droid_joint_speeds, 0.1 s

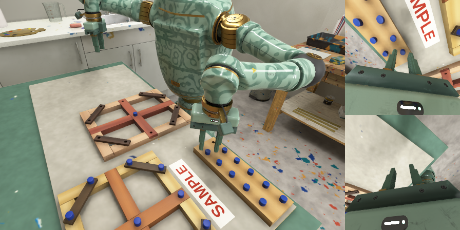R joints 120 68 -90 131 -117 121 79, 386 -278 140, 1 -1 -100, -84 -55 0, 36. L joints 82 72 -64 101 127 -122 -78, 484 424 59, 0 0 -100, 54 -84 0, 30. Torso joints 240. Base. Camera 840 612 454, -59 -54 -60, -68 73 1

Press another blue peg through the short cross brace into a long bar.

[0.00, 0.01, 0.00, 0.00, 0.00, 0.00, 0.00, 0.67, -0.12, -0.01, 0.01, 0.00, -0.15, 0.15, -0.09, 0.73, 0.000, 0.000, 0.000, 0.00]
